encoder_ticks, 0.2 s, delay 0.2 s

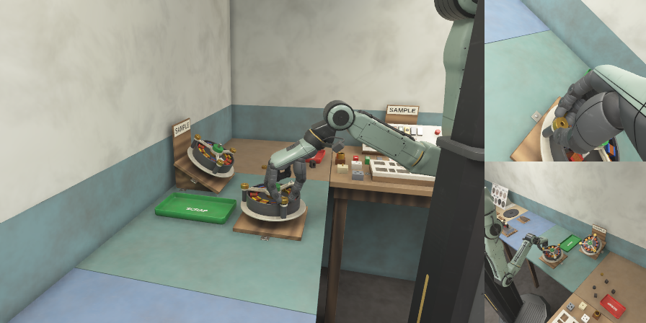R joints -78 -13 130 1 -78 -1, 145 392 122, 1 4 -100, 19 98 4, 15, tips 18 37 149, 31 71 149, 8 70 150, -14 52 67. Torso joints 714. Base. Camera -690 608 512, 94 -11 -32, -12 -99 0
1166,1900,3531,2055,1160,2034,15,18,37,149,31,71,149,8,70,150,-14,52,67,714,0,0,2048

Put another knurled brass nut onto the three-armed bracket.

1165,1899,3533,2054,1160,2034,19,18,34,149,32,73,150,8,72,150,-14,52,67,714,0,0,2048
